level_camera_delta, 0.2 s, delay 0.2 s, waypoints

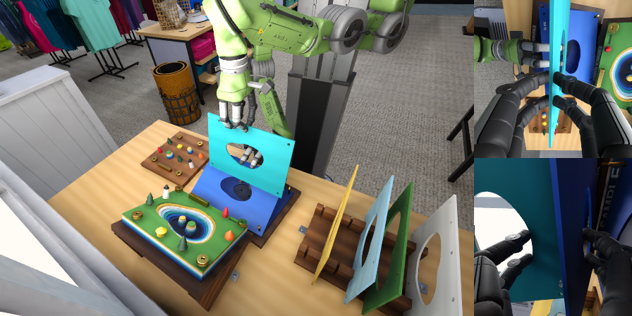R -16 499 427, -53 -16 -83, -11 99 -12, 63, tips 18 -35 147, 18 43 147, -18 51 146, -18 -37 147. L -25 339 454, 0 100 0, -54 0 -84, 0, tips 18 5 145, 18 -8 146, -18 -8 145, -18 5 145. Base. Camera 622, -7 71 70, 100 10 0

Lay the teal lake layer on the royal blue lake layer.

R499497498498500500482t500504499i500485498m500481500r500509498 L500500500500499499501t500472481i500545462m500542466r500461471 B500500500
